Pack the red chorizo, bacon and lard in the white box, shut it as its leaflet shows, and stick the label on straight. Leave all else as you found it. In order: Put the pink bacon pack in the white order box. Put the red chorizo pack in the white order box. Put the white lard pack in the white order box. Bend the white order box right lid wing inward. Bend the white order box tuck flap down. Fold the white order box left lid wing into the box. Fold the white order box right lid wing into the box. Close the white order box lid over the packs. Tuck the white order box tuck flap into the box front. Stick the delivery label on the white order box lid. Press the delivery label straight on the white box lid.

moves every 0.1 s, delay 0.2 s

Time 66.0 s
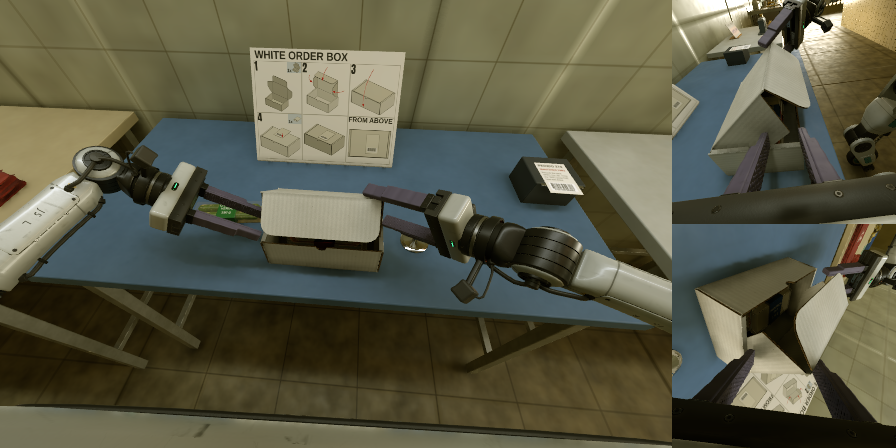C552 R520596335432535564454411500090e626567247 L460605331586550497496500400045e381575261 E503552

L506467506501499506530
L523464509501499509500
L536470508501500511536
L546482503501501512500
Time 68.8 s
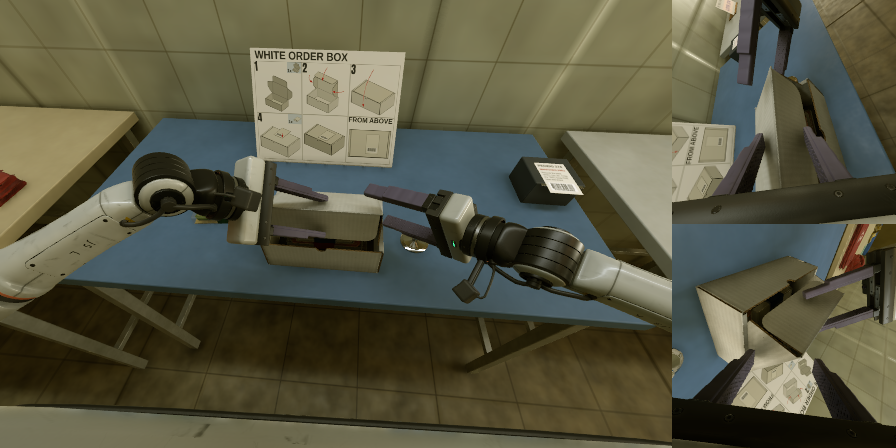C552 R520596335432535564454411500089e626567247 L493600332568565535493553416060e386576269 E503552

R538488490500501500500 L499513494488500501500
R548489493499503501500 L499511495483500502500
R554498505498506502493 L500508495480500502500
R553508517497509503489 L500508495480499502500
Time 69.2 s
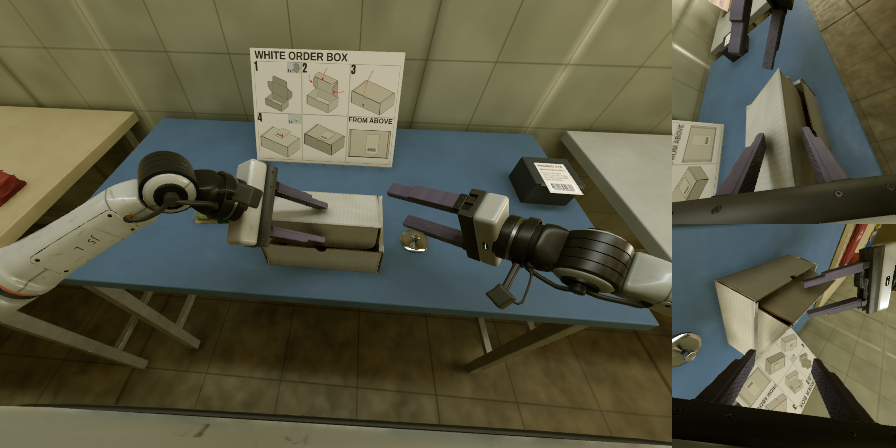C552 R535592332433535566454411502086e634552237 L493603329567570524492540409055e388575271 E503552

R542511519498508502500e503482498 L500508496482499502500
R530509514498506501500e503483504 L500508497483500502500
R529507512499506501495e502485503 L500508497484500502500
R532509513499506502500e501488502 L500510498484500502500
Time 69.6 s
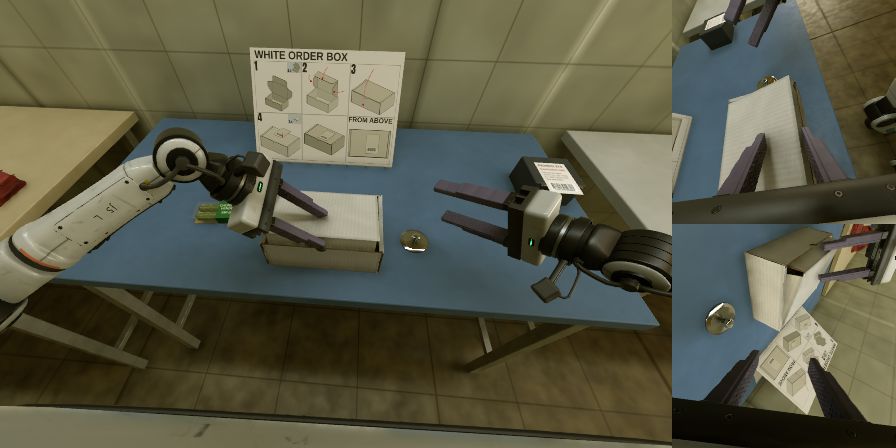C552 R554595338440535571458410509075e636542234 L493606328565575505491515401054e393574277 E503552

R541511516499507502491e501491502 L500510498484500502500
R550513518498509503500 L500511499486500501500
R558513519499511505486 L500509499490500501500
R562512517502512506500
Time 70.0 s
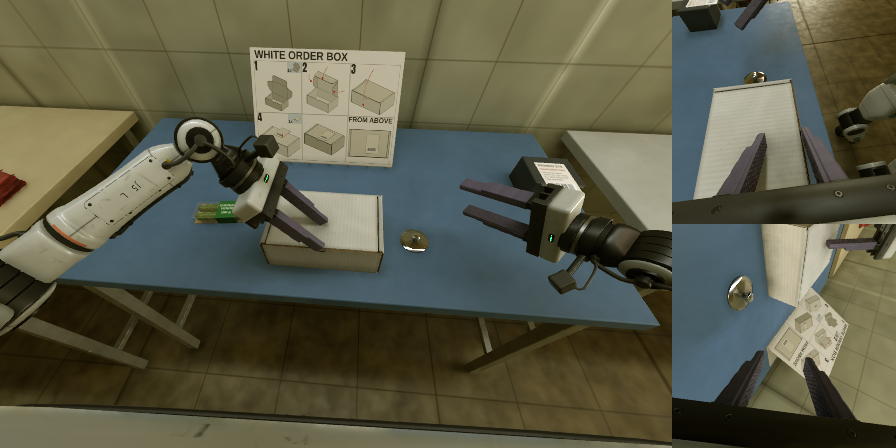C552 R572599345447534577463408515061e636538234 L493609327564576488491492401054e399574282 E503552

R564511513503513507489 L500504500
R566508507504514508500 L500495501498499501500
R567506505503516508497 L499486511499496500485
R568508506500518508500 L498480530502491498500
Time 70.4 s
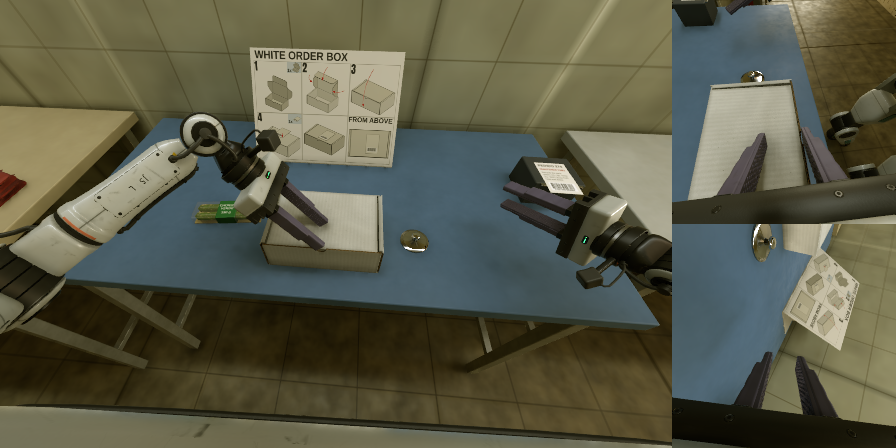C552 R599604350459526587476404517036e636540233 L493608328564576486492488401054e400574283 E503552

R566510508498518508500 L496481545504487497467
R562511508497518508500 L494485553505485497500
R554510507497516507500e499501508 L494487555506484497471
R541508506497512506500 L495488552506485498500
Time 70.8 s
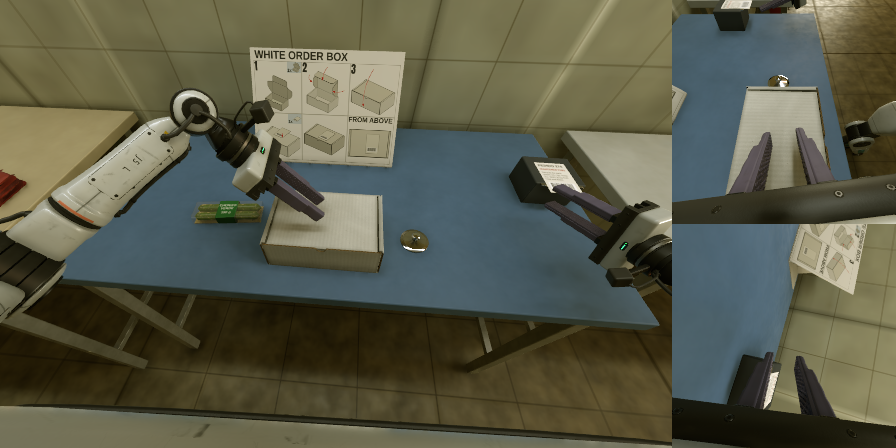C552 R628608353480523595494403523033e636542233 L491601345568574500509493401021e402570287 E503552

R525504505498508504500 L495490544505487498493
R511503502 L496492533504490499500
L497495520503494499500
L499498509
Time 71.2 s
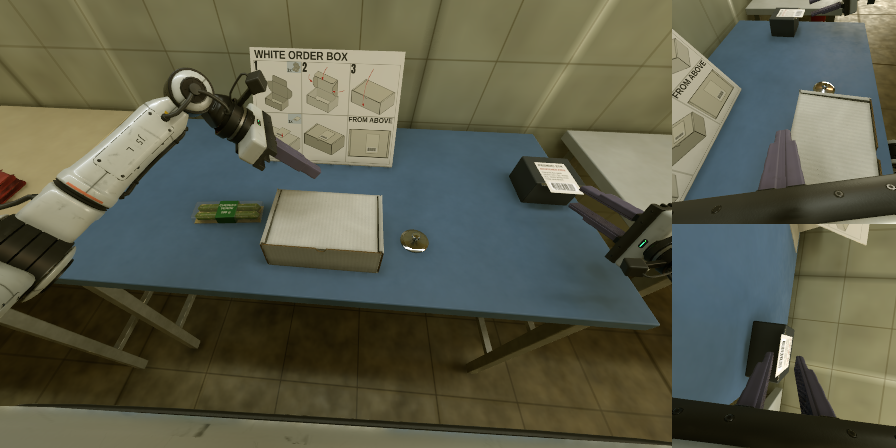C552 R641610355490525596503403526033e635542236 L489596364568571518527499404000e405568290 E503552

L500500502501499500500
hold
hold
hold
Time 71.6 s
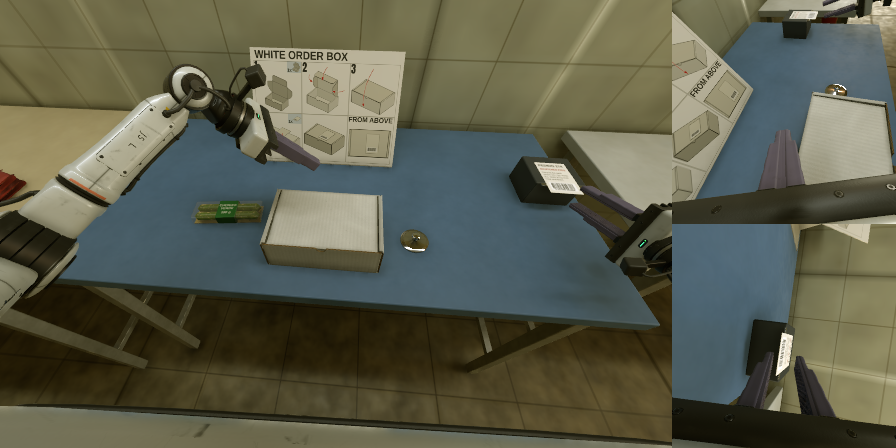C552 R640610355490525596503403526033e635542236 L489596366568571521529500404000e405567290 E503552

B499500500
B491500500
B478500500
R500498498 B467500500
B465500500
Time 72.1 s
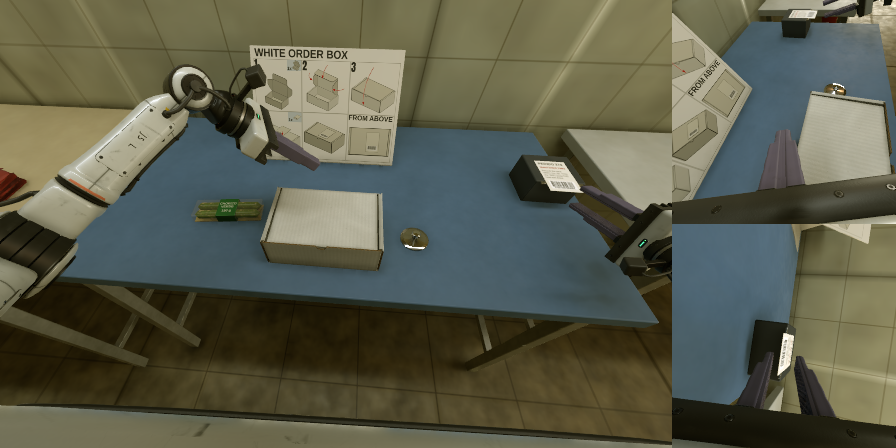C552 R640610354490526596503403526033e636542237 L489596366568571521529500404000e405567292 E503552

B474500500
hold
hold
hold
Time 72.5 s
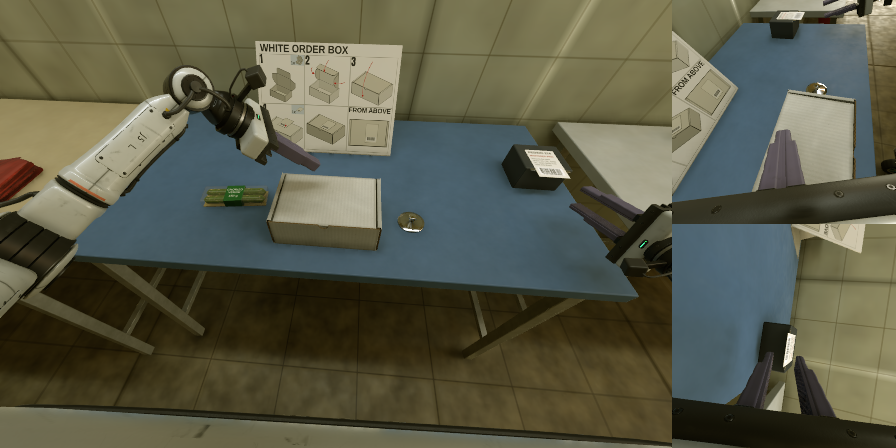C552 R640609355490525596503403525033e636542236 L489596366568571521529501404000e405568291 E503552

hold
hold
hold
R500502510500500500497
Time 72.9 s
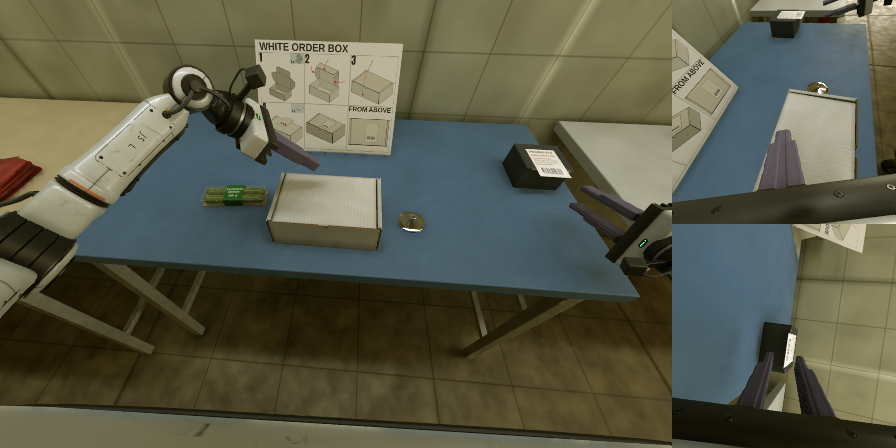C552 R640610355490525596503403526033e635542236 L489596366568571521529500404000e405568290 E503552

R499503520
R499505529
R500505534500501500497
R499505536
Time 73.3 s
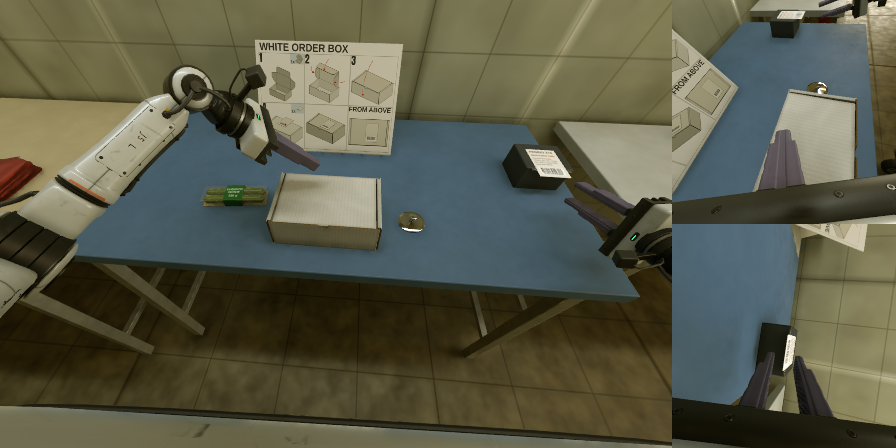C552 R640611362490525596503403526030e634544243 L489596366568571521529500404000e405567290 E503552

R498505534500501500497
R498504528
R498502521
R499501511
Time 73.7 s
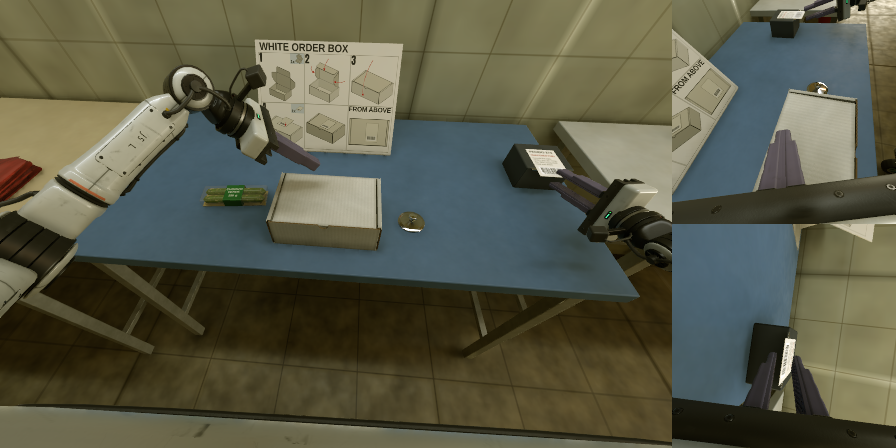C552 R639613377490525596503403525024e627549257 L489596366568571521529500404000e405567290 E503552

hold
hold
R500501500500501500476
hold
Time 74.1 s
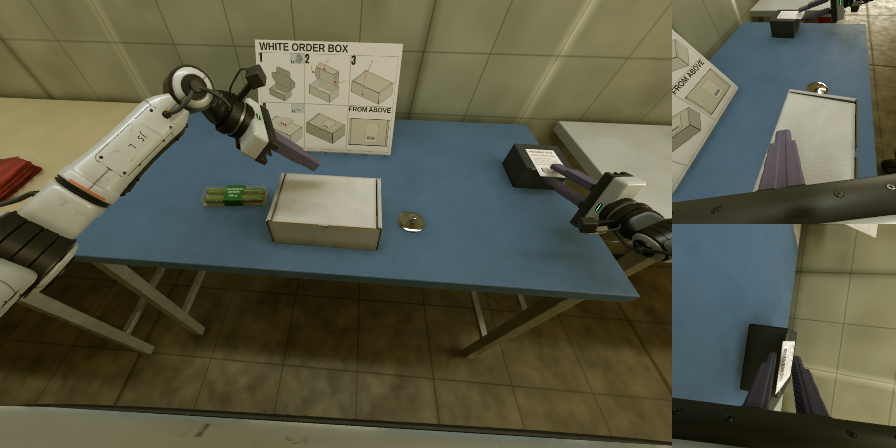C552 R639613380491525596503403525024e626550259 L489596366568571521529500404000e405568290 E503552

hold
hold
hold
hold
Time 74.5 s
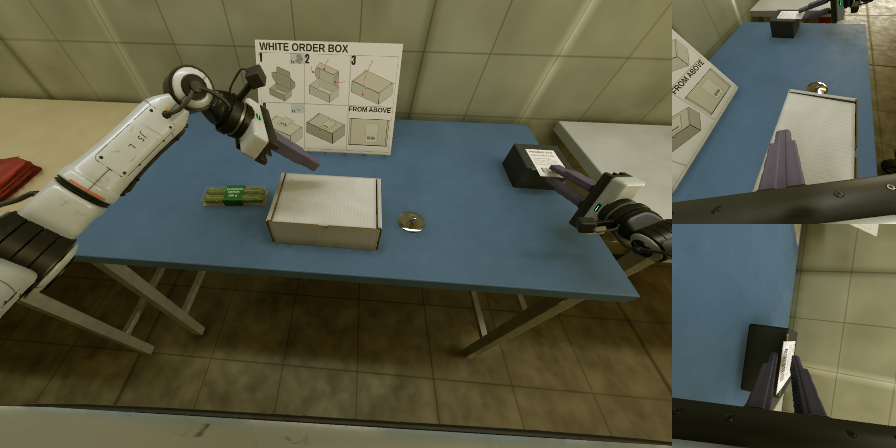C552 R639613380491525597503403525003e626550259 L489596366568571521529500404000e405568290 E503552

R500504499
R500504499498500500500
hold
hold
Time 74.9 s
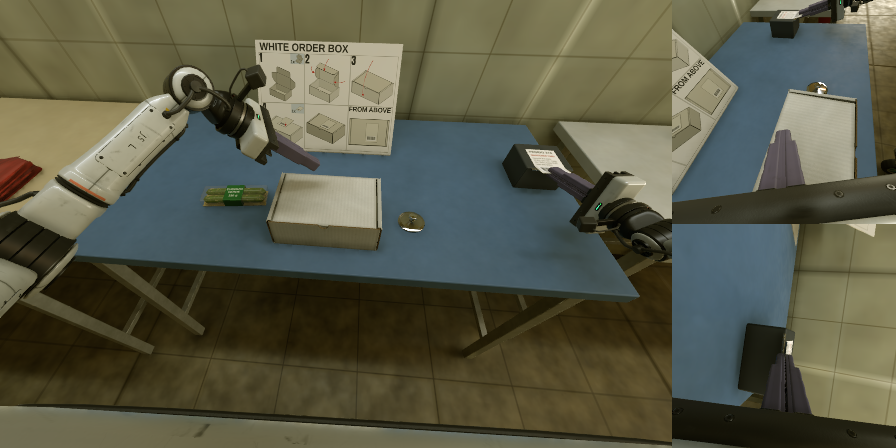C552 R639612380491524597503403525000e626549259 L489596366568571521529500404000e405568290 E503552

R500493499
R499480499
R495465498500499500500
R488462497
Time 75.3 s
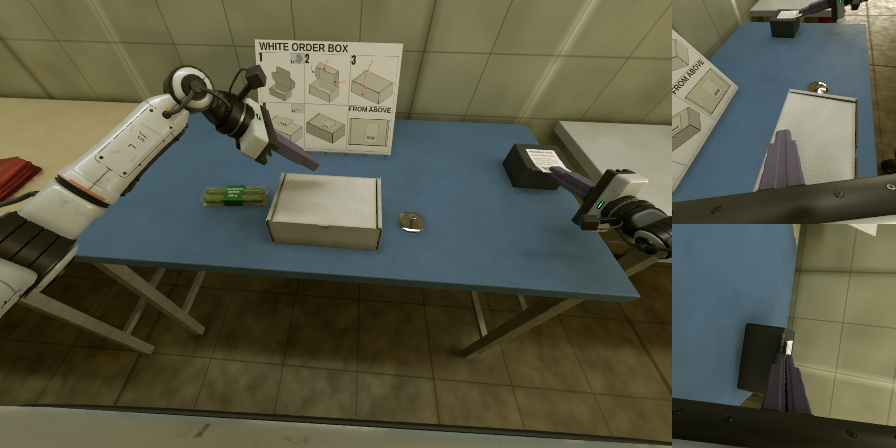C552 R639609380492526596503403526000e628546257 L489596366568571521529500404000e405567290 E503552

R473475495501498501500e509487482
R458490493502497501500
R453499492502496501500
R453502491501496501500
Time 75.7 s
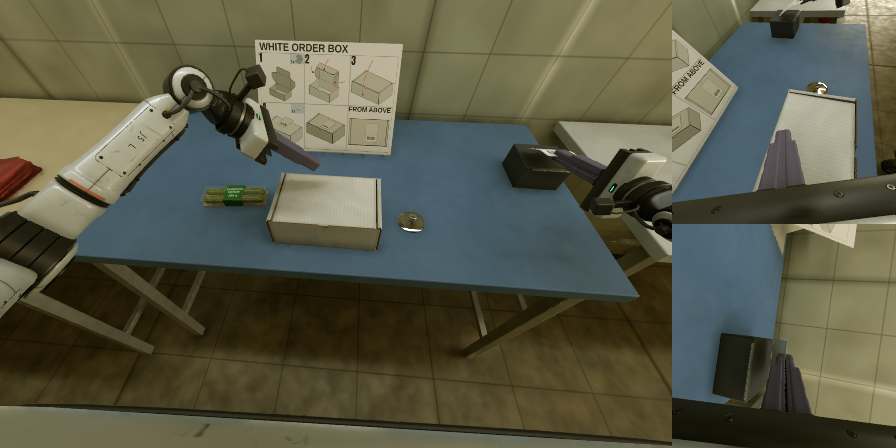C552 R628598378489524596503403525000e632542249 L489596366568571521529500404000e405568290 E503552

R453502491501496501500
R450502491502496500500e499501503
R446502490502497500500e498499506
R442501489501497501500e497500508
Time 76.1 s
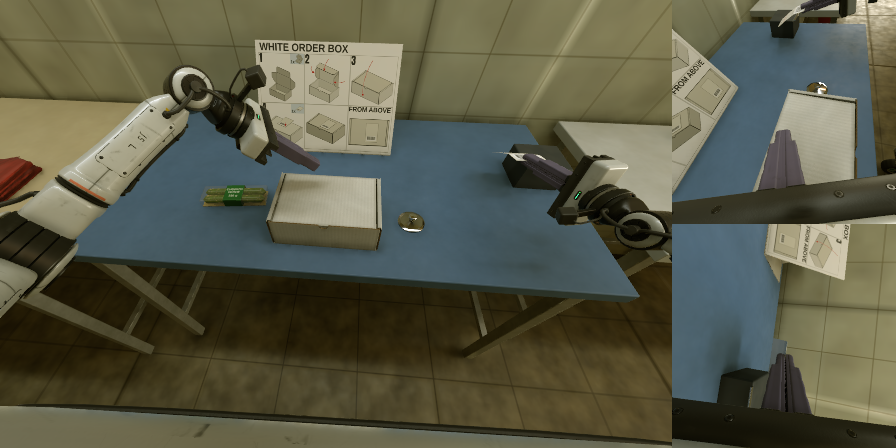C552 R607599374483522596503403523000e632543247 L489596366568571521529500404000e405568290 E503552

R440502488501496501500e495500513
R440502488501497501500
R439501488501497501500
R439501487
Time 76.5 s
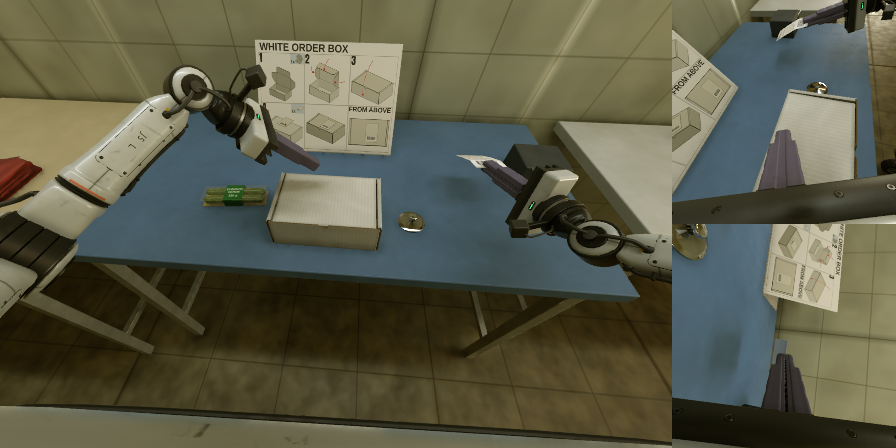C552 R577599368478520596504402521000e630543253 L489596366568571521529500404000e405567290 E503552

R440501487501498500500
R440500487
R440499486
R440499485e471510534
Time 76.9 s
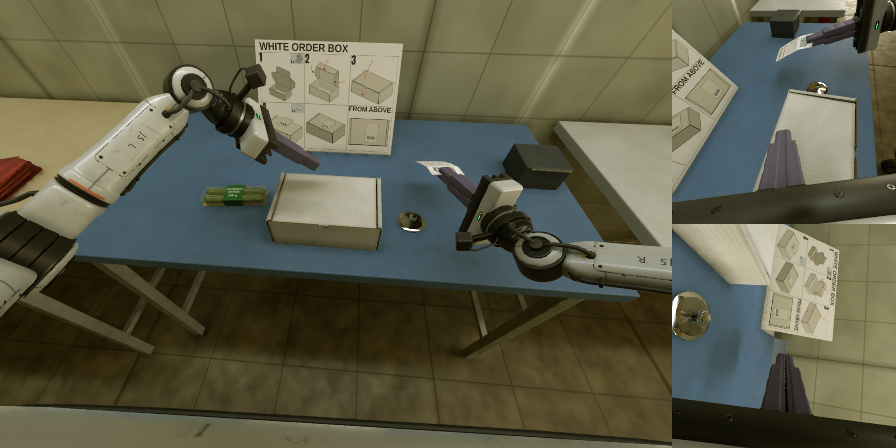C552 R551599362476519595503402520000e623546264 L489596366568571521529500404000e405567290 E503552

R440499485499500500500e466508536
R441498484499501500500
R442497484499503499500
R443496483498504499500
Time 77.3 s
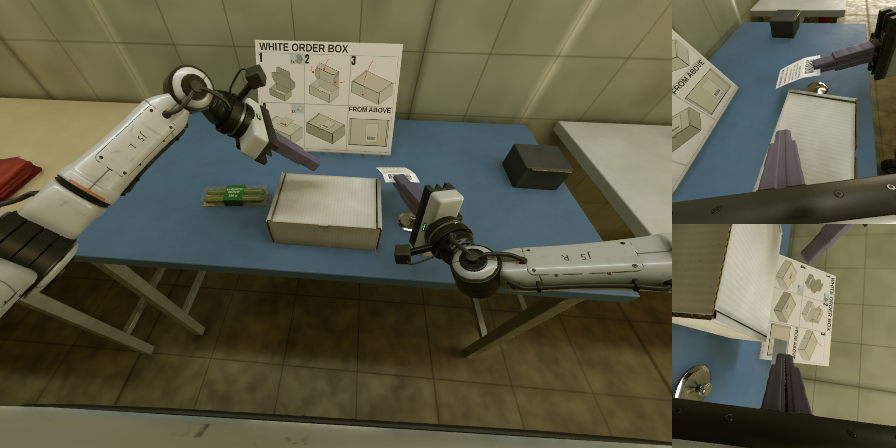C552 R528599356477520595503402521000e609551279 L489596366568571521529500404000e405568290 E503552

R446494483497506498500e442510530
R452494483497507498500e438500528
R463494486498506498500e447493521
R476496490498504499500e462493512
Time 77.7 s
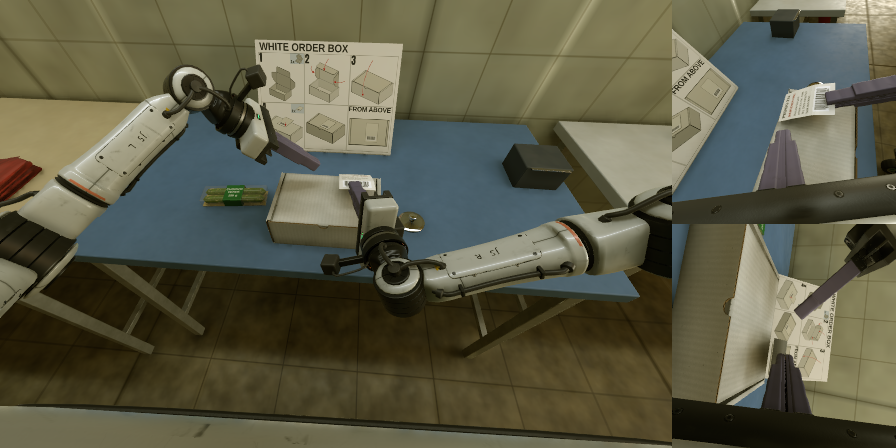C552 R504597349485524596503403525000e584555293 L489596366568571521529500404000e405567290 E503552

R488498495499502500500e480494506
R497499499500501500500e493497502
hold
R500500500
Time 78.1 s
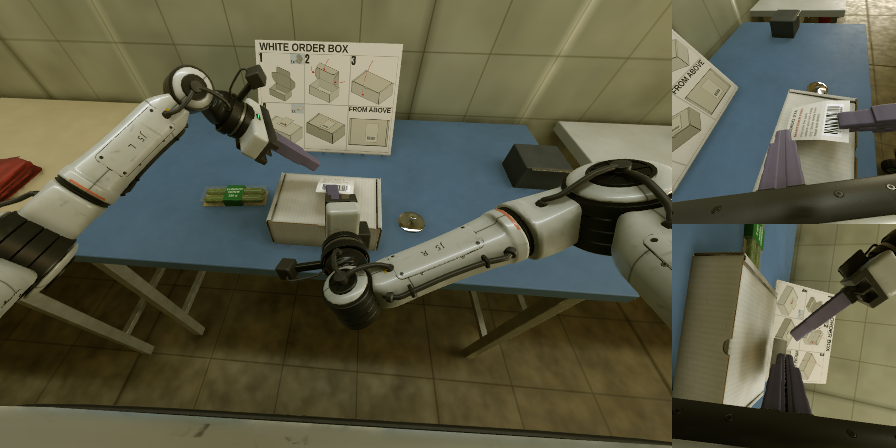C552 R498596346490525596503403526000e574553296 L489596366568571521529500404000e405568290 E503552

R500501500 L501501500
R500508501 L505504499
R501517502 L510507498
R500521499 L515511498
